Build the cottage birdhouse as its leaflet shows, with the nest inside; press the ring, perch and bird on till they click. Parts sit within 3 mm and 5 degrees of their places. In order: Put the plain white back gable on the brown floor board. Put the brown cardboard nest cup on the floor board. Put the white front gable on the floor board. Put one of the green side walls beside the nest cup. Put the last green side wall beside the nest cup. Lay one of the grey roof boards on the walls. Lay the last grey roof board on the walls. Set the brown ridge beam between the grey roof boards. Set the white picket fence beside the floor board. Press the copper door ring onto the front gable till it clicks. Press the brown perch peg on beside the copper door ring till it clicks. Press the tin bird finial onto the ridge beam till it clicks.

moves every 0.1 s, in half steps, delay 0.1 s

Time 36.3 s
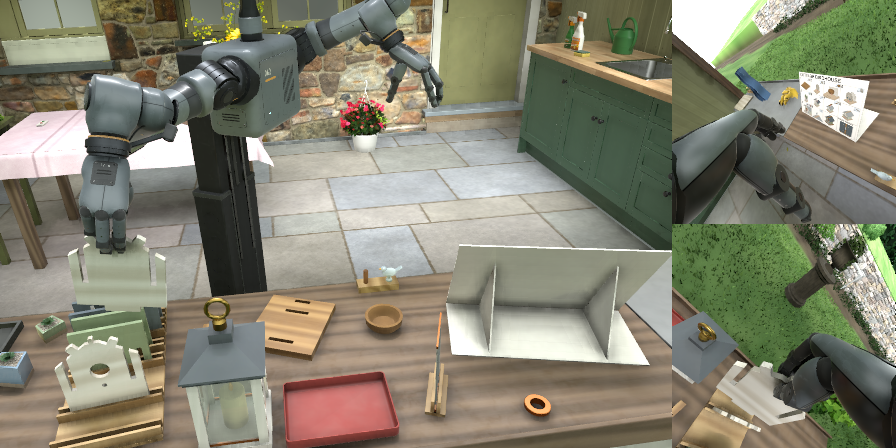C528 R411600432476596513513517402003t517537623i524556624m506556624r486543556e381584522 L545586573499600500408499539096t517513622i529394623m506393625r482393621e536540672

R606516563494510514500
R603524565491510511500
R601530565488510508500e513488491
R599534567486508505500
R595540568484508501500
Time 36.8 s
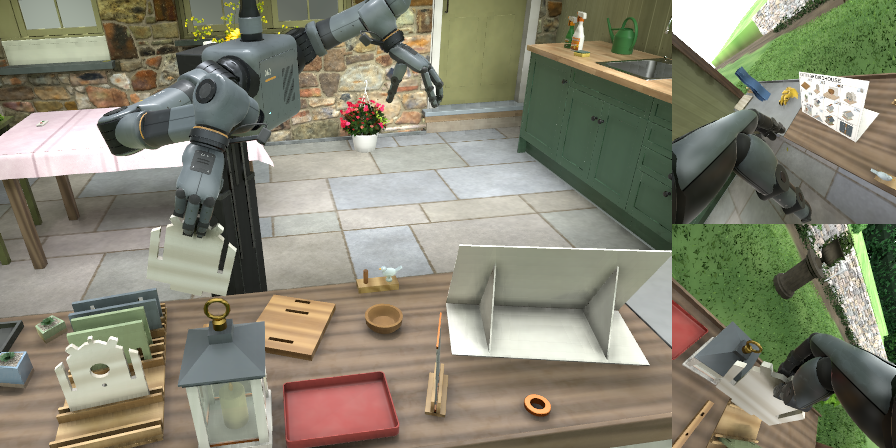C528 R439605450465593509501511401003t517537623i524556624m506556624r486543556e384582520 L545586573499600500408499539096t517513622i529394623m506393625r482393621e536540672

R592546568482508498500
R588552566480508494500e530478483
R579560566476510489500e528478486
R571570568474510483500e528486486 Le500506500
R554582570473510476500e520510492
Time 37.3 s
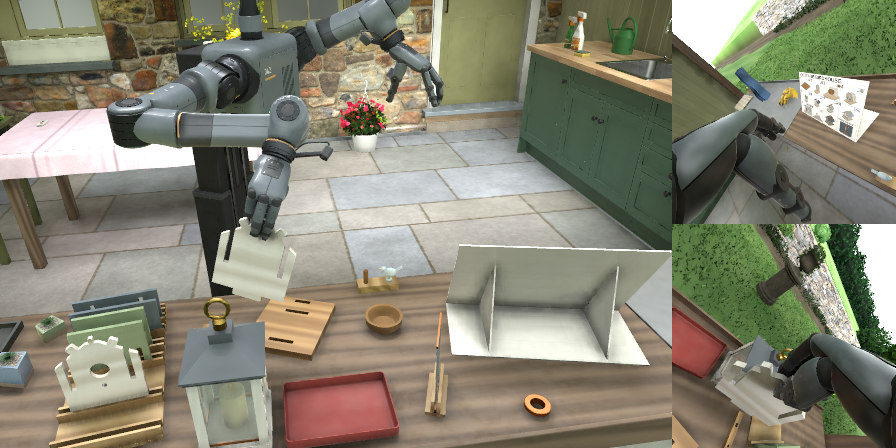C528 R463618468468594495492492401003t517537623i524556624m506556624r486543556e391576516 L545586573499600500408499539096t517513622i529394623m506393625r482393621e536540672

R534590569472510469500e507530499
R508600568476510468500e493544507
R486600567481508471500e478546515
R470594562487506477500e474542519
R467580555492504486500
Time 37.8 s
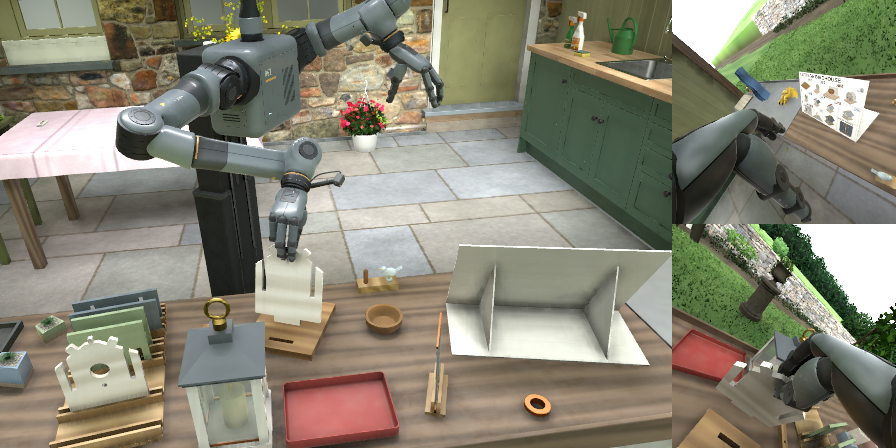C528 R470643486490596474478473406003t517537623i524556624m506556624r486543556e392584516 L546586573499600500408499539096t517513622i529394623m506393625r482393621e536540672

R471560543496502493500
R482540528499500496500
R491522514500500497500
hold
R499500501
